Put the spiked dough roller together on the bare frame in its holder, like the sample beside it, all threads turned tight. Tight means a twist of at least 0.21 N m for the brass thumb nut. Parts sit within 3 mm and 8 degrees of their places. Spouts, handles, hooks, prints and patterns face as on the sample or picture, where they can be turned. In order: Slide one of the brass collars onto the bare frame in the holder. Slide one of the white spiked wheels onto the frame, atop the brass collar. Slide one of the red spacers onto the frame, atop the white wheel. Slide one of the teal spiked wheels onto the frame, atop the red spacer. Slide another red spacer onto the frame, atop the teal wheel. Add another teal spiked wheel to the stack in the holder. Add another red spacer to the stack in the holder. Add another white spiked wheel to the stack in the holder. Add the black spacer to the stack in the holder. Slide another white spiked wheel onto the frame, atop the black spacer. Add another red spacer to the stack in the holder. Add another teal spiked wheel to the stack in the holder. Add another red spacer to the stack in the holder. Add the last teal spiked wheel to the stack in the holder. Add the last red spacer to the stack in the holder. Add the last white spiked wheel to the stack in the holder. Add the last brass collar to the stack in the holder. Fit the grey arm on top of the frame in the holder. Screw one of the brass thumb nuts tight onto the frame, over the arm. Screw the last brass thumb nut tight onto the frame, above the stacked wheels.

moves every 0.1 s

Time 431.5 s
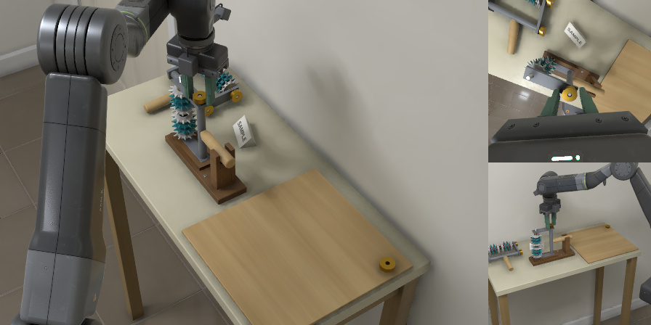C544 R479727535500600500590500456038e448637453

hold
R501499499501500500500
hold
R500499499500500500500
R500499499500500500462
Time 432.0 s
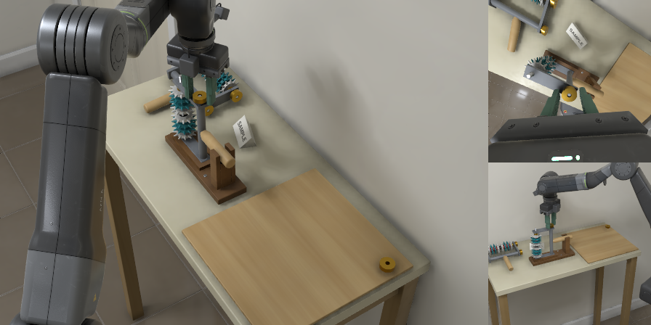C544 R479727535500600500591500458038e448637453

hold
R500499498
hold
hold
hold
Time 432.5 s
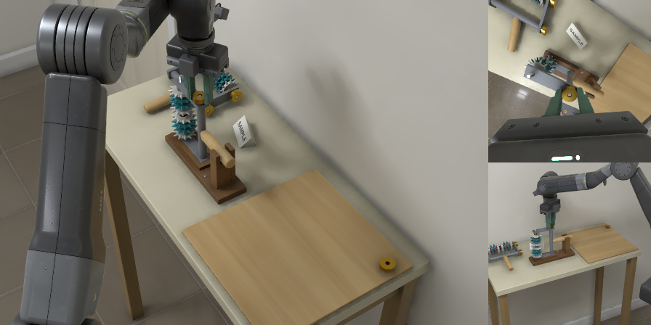C544 R479727535500600500591500458028e448637453

R500499498500506500500
R500499498500518500500
R500499498500531500500
R500499498500544500500
R500499499500552500500
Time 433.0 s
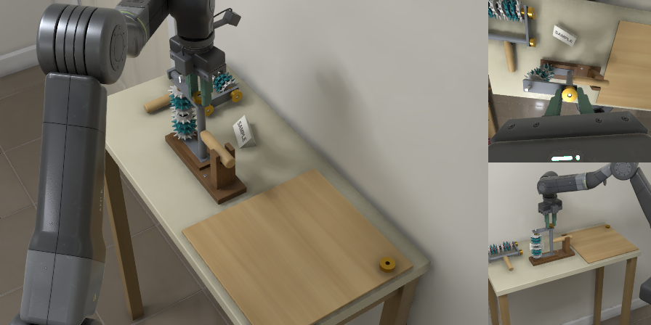C544 R479727535500600500564500423028e448637453

R500499499500554500500
R500499499500554500500
R500499499500554500500
R500499499500555500500
R500499499500555500500
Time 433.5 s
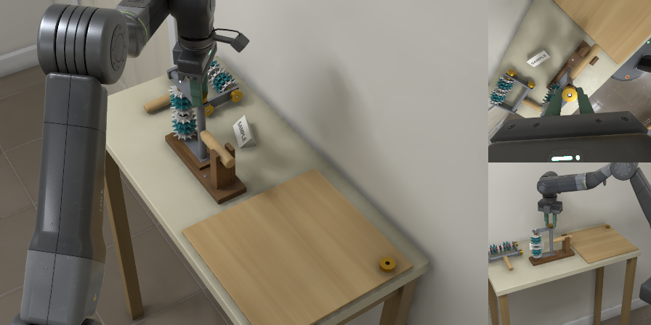C544 R479727535500600500468500405028e448637453

R500499499500554500500
R500499498500554500500
R500499498500555500500
R500499499500555500500
R500499499500554500500
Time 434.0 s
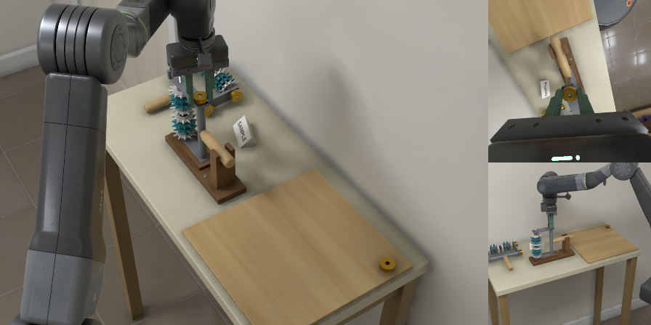C544 R479727535500600500402500479028e448637453

R500499499500554500500
R500499498500555500500
R501499498500555500500
R501499499500554500500
R500499499500554500500
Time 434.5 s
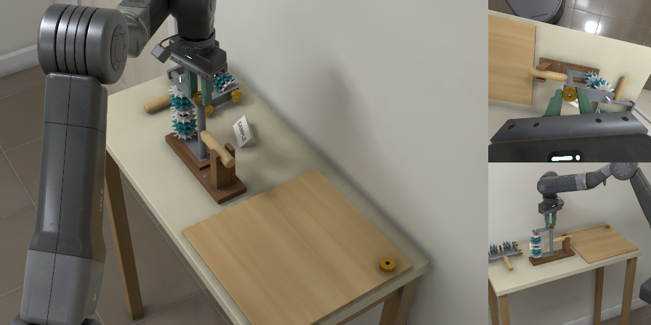C544 R479727535500600500431500572028e448637453

R500499498500555499500
R500499498500555499500
R500499499500554500500
R501499499500554500500
R500499498500555500500
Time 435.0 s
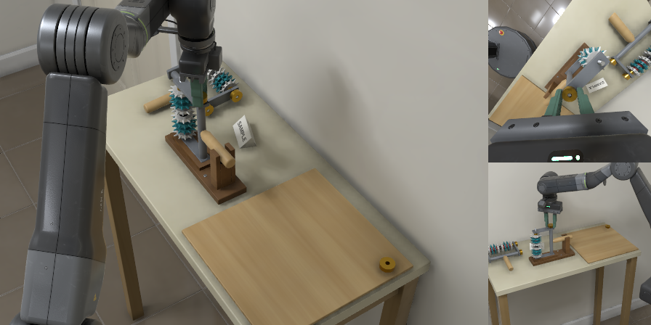C544 R479727535500600500526500596028e448637453

R500499498500555500500
R500499498500554500500
R500499498500554500500
R500499498500549500500
R500499498500538500500
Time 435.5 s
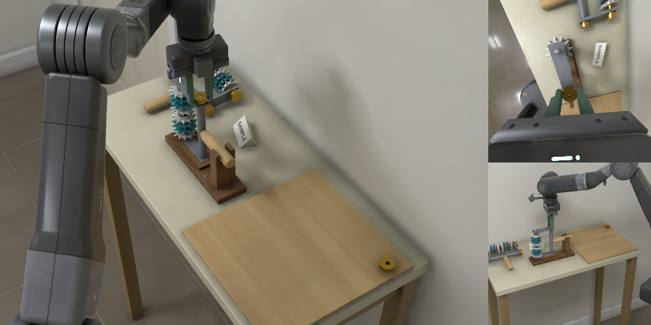C544 R479727535500600500595500530028e448637453

R500499498500524500500
R500499498500511500500
hold
hold
R500499499500499500510
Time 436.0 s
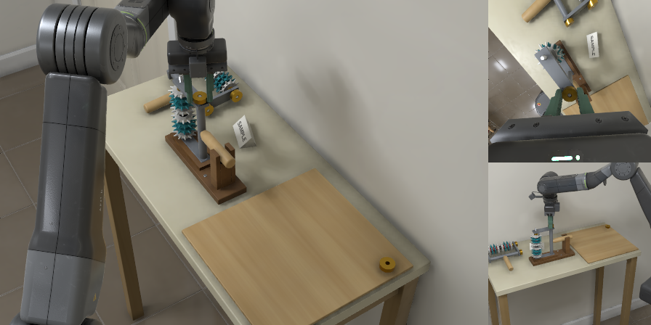C544 R479727535500600500600500509028e448637453

hold
hold
hold
R501499498500498500500
R501499498500489500500
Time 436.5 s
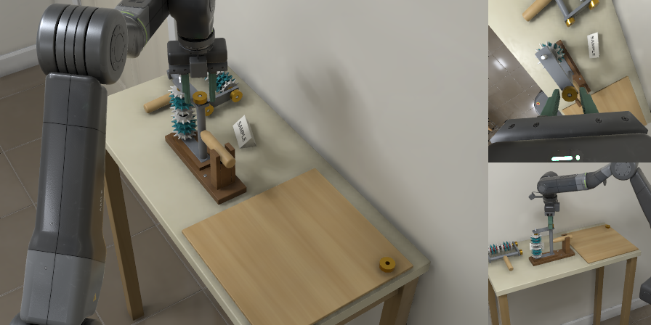C544 R479727535500600500599500513038e448637453

R500499499500477500500
R500499499500462500500
R500499499500451500500
R500499498500447500500
R500499498500446500500
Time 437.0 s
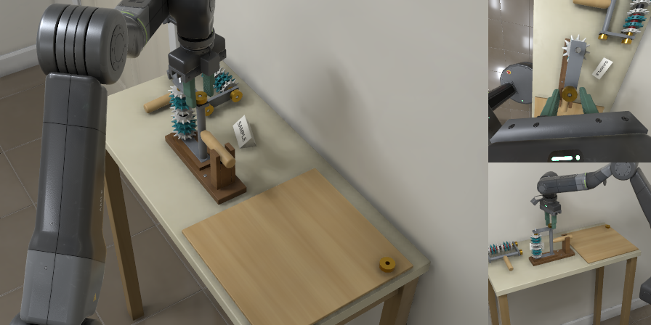C544 R479727535500600500559500581038e448637453

R500499499500445500500
R500499499500445500500
R500499499500446500500
R500499498500446500500
R500499498500445500500
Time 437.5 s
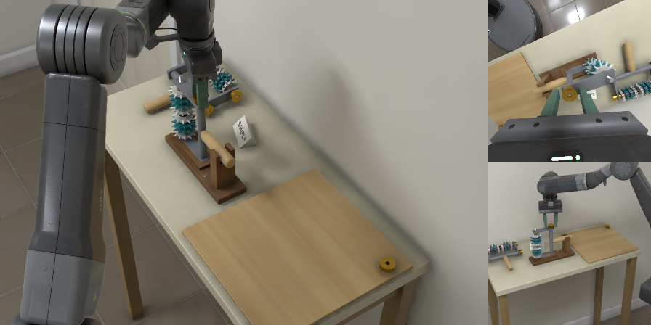C544 R479727535500600500461500592038e448637453

R500499498500445500500
R500499499500446500500
R501499499499446500500
R501499499499446500500
R500499499500446500500
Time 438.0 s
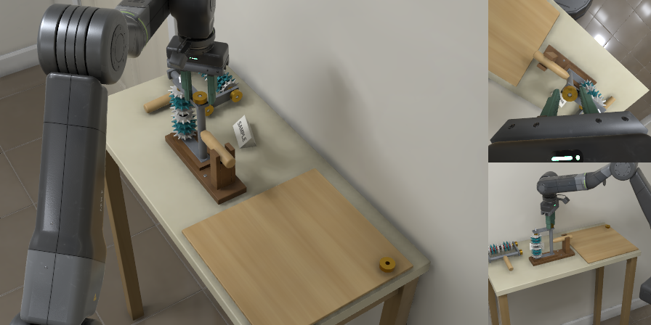C544 R479727535500600500401500515038e448637453

R500499498501445500500
R500499498500445500500
R500499499500446500500
R500500499500446500500
R500499498500445500500
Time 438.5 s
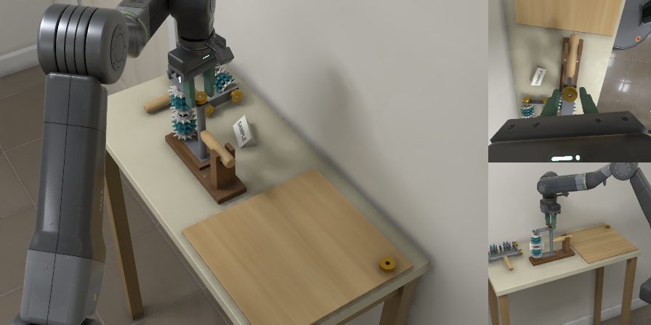C544 R479727535500600500436500423038e448637453

R500499498500445500500
R500499499500446500500
R500499499500446500500
R500499499500446500500
R500499499500445500500
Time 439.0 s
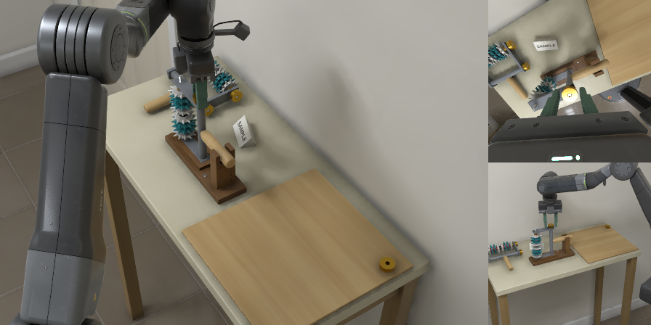C544 R479727535500600500533500406038e448637453

R500499499500445500500
R500499498500448500500
R500499498501457501500
R500499499501469501500
R501499499500483500500
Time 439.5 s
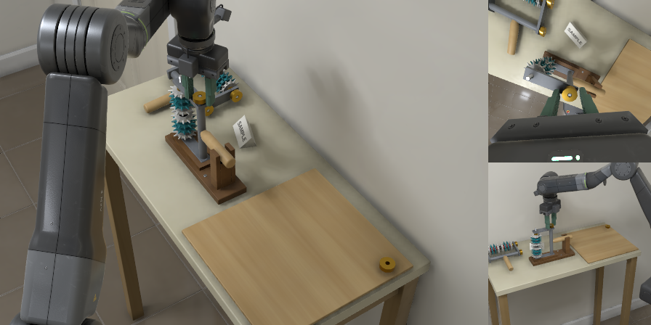C544 R479727535500600500590500456038e448637453

hold
hold
R500499498500500500462
hold
hold
hold
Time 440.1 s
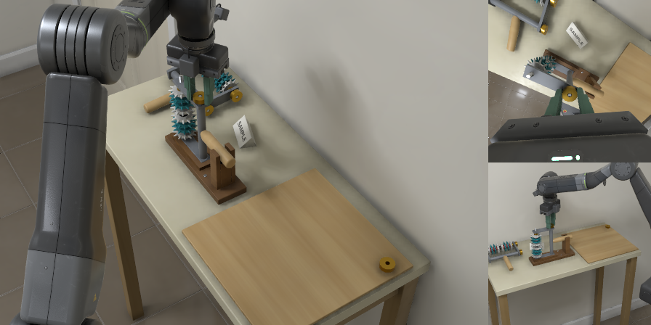C544 R479727535500600500591500458028e448637453

hold
hold
R500499499501502500500
R500499499501512500500
R500499499500524500500
R500499499500536500500
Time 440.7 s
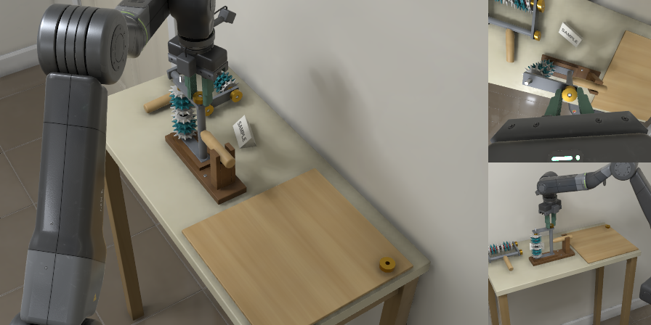C544 R479727535500600500577500437028e448637453

R500499499500544500500
R500499498500548500500
R500499498500549500500
R500499499500549500500
R500499499500549500500
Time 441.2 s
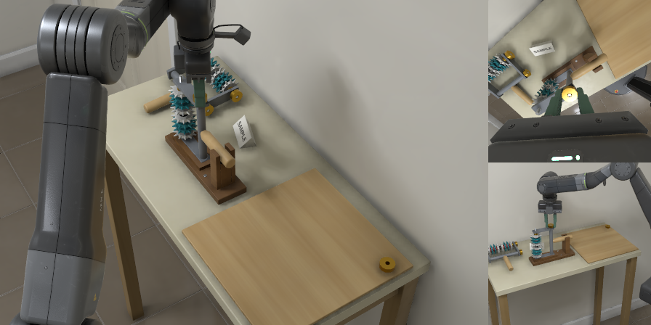C544 R479727535500600500498500400028e448637453

R500499498500550500500
R500499498500550500500
R500499498500549500500
R500499499500549500500
R500499499500549500500
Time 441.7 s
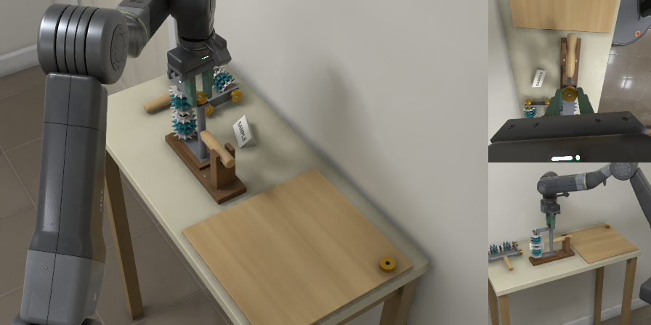C544 R479727535500600500419500442028e448637453

R500499498500549500500
R500499498500549500500
R500499498500549500500
R501499498500549500500
R500499498500548500500
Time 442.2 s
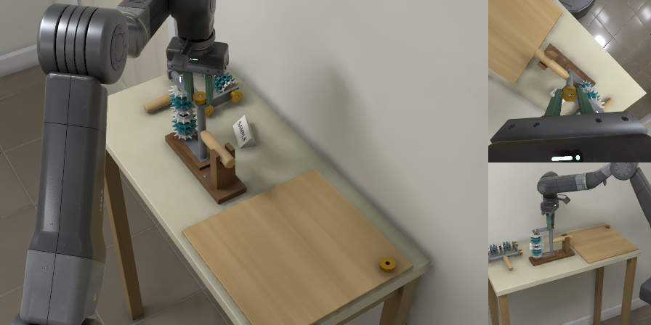C544 R479727535500600500404500529028e448637453

R500499499500538500500
R500499499500525500500
R500499499500513500500
hold
hold
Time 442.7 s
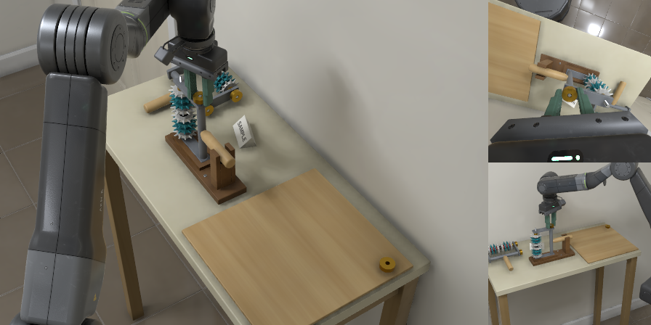C544 R479727535500600500418500557029e448637453

R500499499500510500500
R500499499500518500500
R500499498500514500500
R500499498500508500500
R500499498500511500500
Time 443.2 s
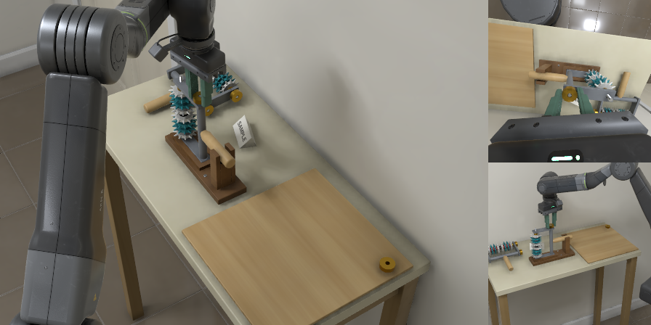C544 R479727535500600500431500572028e448637453

R500499499500516500500
R500499499500512500500
hold
hold
R500499499501501500513
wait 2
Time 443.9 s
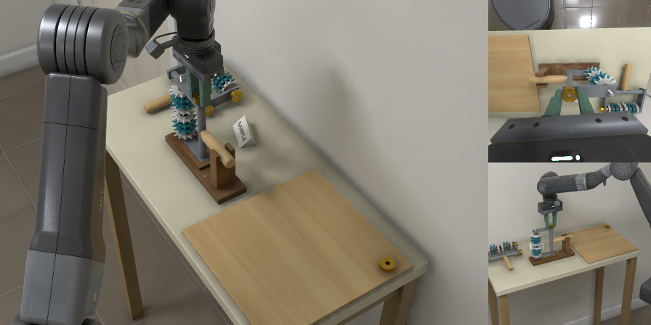C544 R479727535500600500440500580029e448637453

hold
R500499499500501500500
hold
R500498498
R501492498
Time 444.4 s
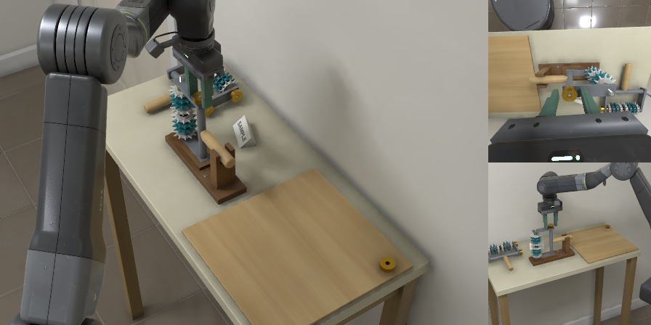C544 R479727535500600500441500581042e448637453

R503485496
R509481491
R517481485500498500500
R527487477500494500500
R535493470500490500500
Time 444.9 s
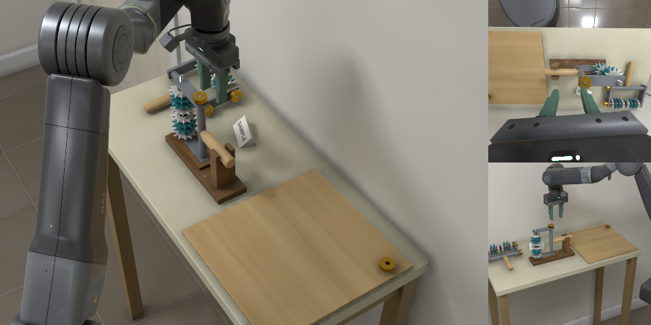C544 R488719527500600500436500577042e451633447

R540500466500486500500
R541506465500484500500
R539510467500483500500
R537512469500482500500
R535513470500481500500
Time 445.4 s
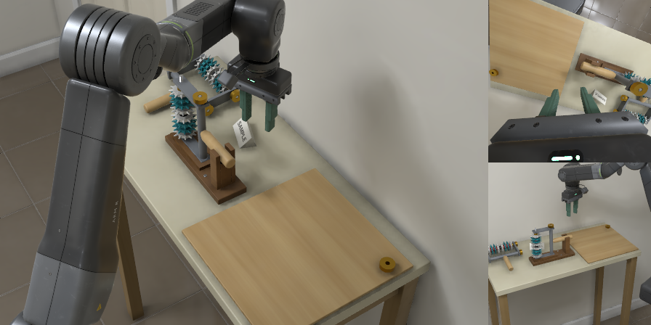C544 R510723510499600500415499553042e460630440

R534513471500481500500
R532513472500482499500
R531514473500482499500
R530514474500482499500
R530514475500482500500
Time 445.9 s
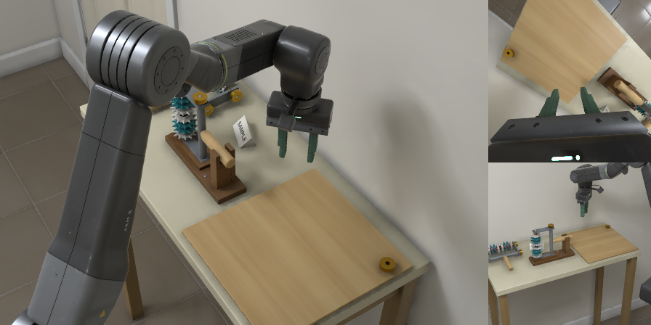C544 R527731496500600500402500521042e469631437

R530514475500482500500
R530515474500481499500
R530516474499481499500
R531516474500482500500
R532518473500482500500
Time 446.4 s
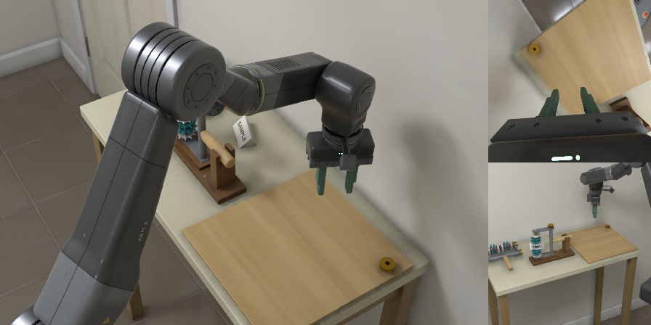C544 R545740482499600500401499486042e479634435

R533519472500482499500
R534521471500482499500
R535524470500483500500
R532525473500485500500
R528525476500488499500
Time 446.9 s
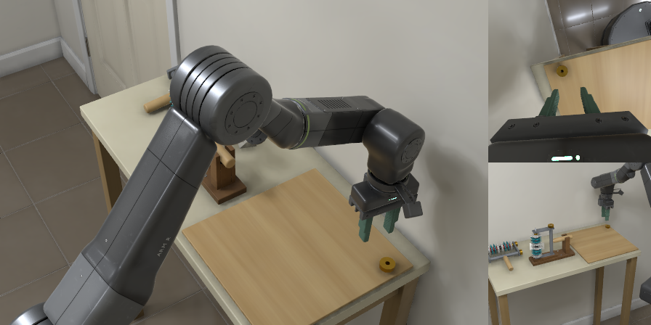C544 R563753468499600500410499456042e494642433

R520524482500492499500
R512523489500495500500
R505517495500497500500
R501510498500499499500
R499505499
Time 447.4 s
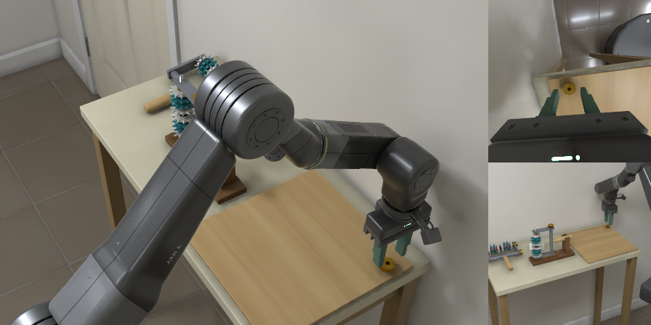C544 R569763463500600500413500450042e501648433

R499502500
hold
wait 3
R498499500
R497499501
hold
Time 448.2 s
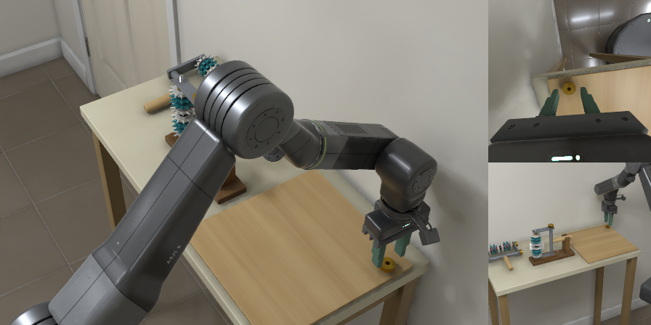C544 R568764464500600500413500450042e501648433

hold
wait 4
R500506499
R501512499
R500513499
R499510500
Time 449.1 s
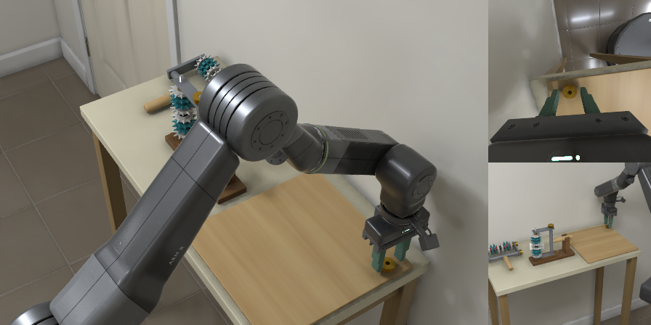C544 R569768464500600500413500450042e503651434

R499506500
hold
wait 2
R499499499500500500460
R499499499500500500460
R499499500500500500460
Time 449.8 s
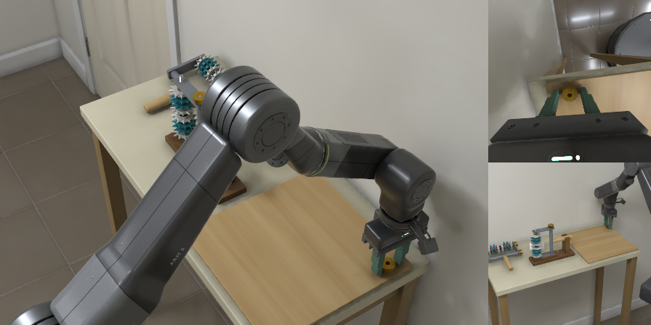C544 R569769463500600500413500450042e503651435

hold
hold
R499499499500500500490
R498495500500500500490
R497488501500500500490
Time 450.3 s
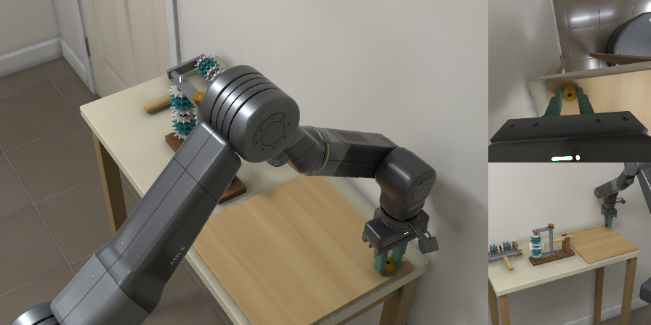C544 R569768464500600500413500450028e503651435

R491480507500499499500
R482474515500495499500
R473471522500491500500
R468471527500488501500
R465472530500485500500
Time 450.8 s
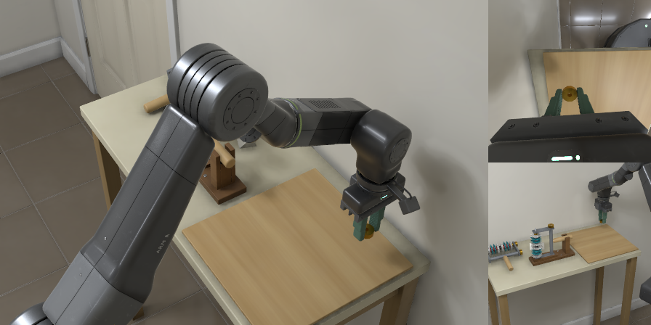C544 R556754474500600500422500438028e493643435

R464472531500483500500
R465473530500482500500
R467476529500481501500
R468478527500481501500
R469479526500482500500
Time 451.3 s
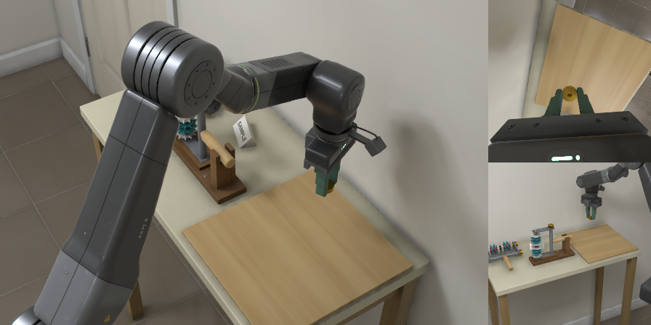C544 R538741490500600499448499415028e479636438

R470479525501482500500
R471480525501481500500
R471481524500481500500
R471482524500482500500
R472481524500482500500
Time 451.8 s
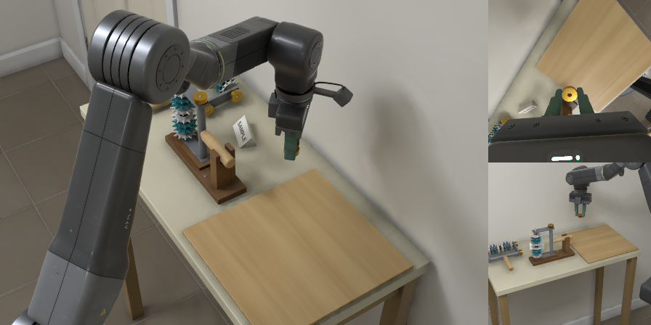C544 R522731504500600500480500402028e468633440

R472481524500482500500
R472483524500482501500
R472483524500481501500
R471483525500481500500
R470483525501482500500
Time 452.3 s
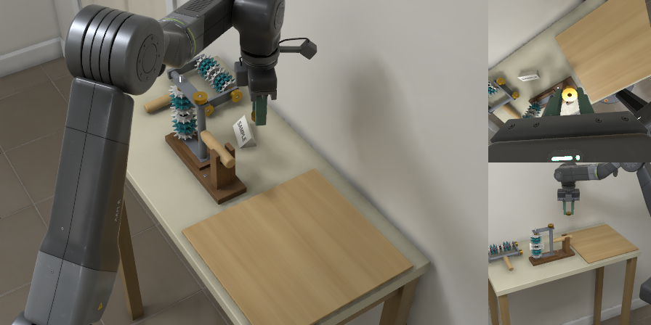C544 R506722518500600499516499401028e460632443

R470483525501482500500
R469483526500482500500
R467483528500482500500
R466483530500481501500
R464483531500482501500
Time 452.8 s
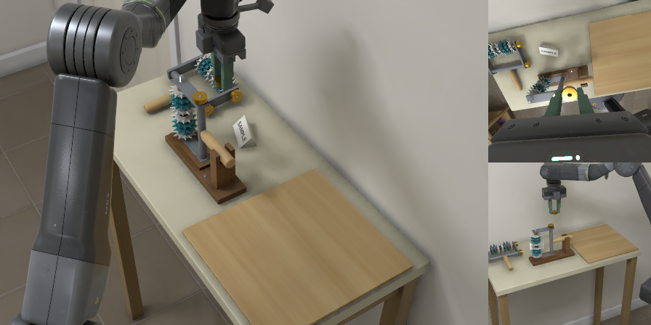C544 R489713533500600499549499413028e453635449

R462485533501483500500
R463489532501484500500
R465495530500487500500
R471503524500491501500
R479510518501493501500
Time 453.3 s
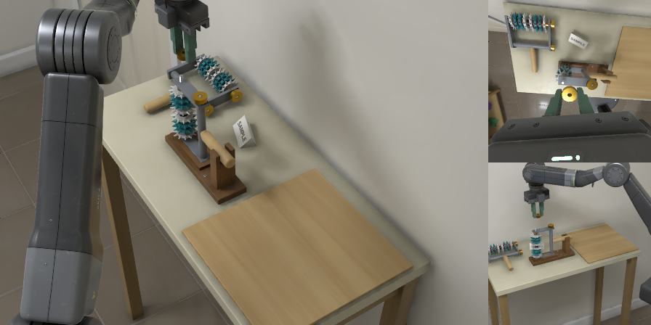C544 R470711549500600499569500427028e445643460

R488513510501496500500
R494511504
R498507500
R500503499
R500501499
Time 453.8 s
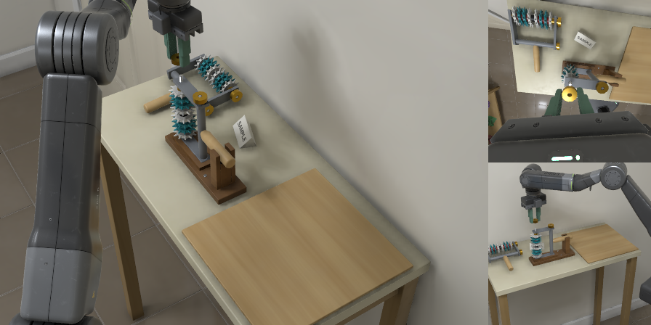C544 R467715552500600500570500429028e443645463

hold
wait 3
R501499498
R502499497
hold
hold
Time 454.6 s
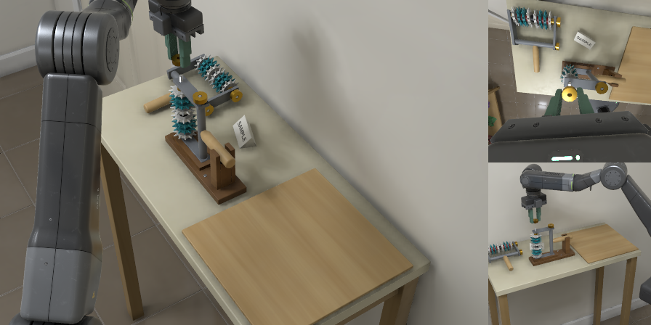C544 R468716551500600500570500429028e443645462

hold
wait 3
R500501499
R501505499
R501510499
R500513498
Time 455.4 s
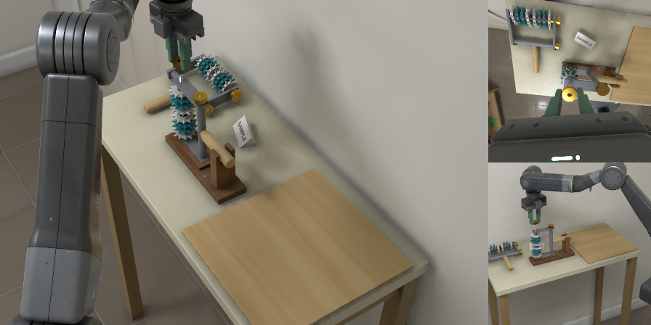C544 R468718552500600500570500429028e443646463

R500514498
R500514498
R500512499
R500509499
R500505498
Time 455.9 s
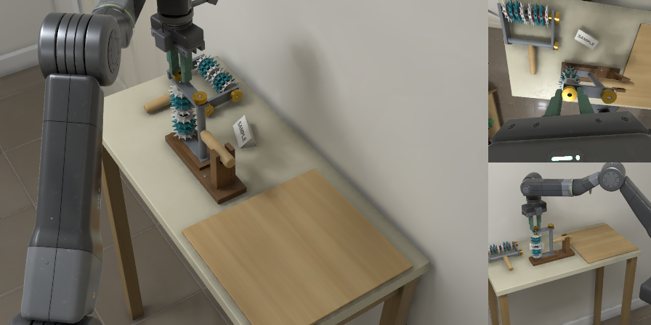C544 R468726552500600500570500429028e443647464

hold
hold
hold
R501502498500511500500
R500502498500525500500
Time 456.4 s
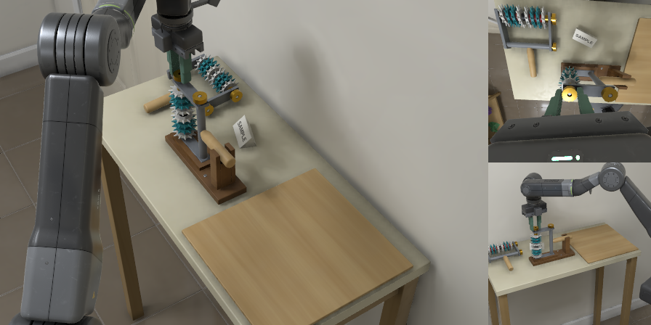C544 R468726552500600500562500421028e443647464

R500502498500539500500
R500502498500549500500
R501502499500554500500
R501502499500555500500
R500502498500555500500
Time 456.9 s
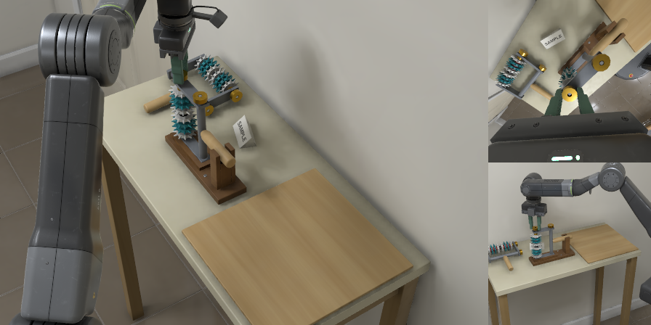C544 R468726552500600500474500404028e444647464

R500502498500555500500
R500502498500555500500
R500502498500555500500
R500502498500555500500
R500502499500555500500
